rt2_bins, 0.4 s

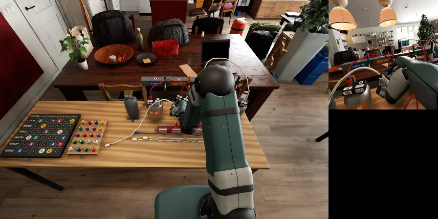R 629 113 277, 58 58 -57, 79 -56 24, 2, tips 17 35 105, 18 58 108, 6 45 62. Base. Camera 18 172 949, 65 -1 -76, -1 -100 0

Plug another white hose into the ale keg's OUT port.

0 185 161 120 186 115 123 255 128 128 127 128 127 127 128 128 128 128 128 128
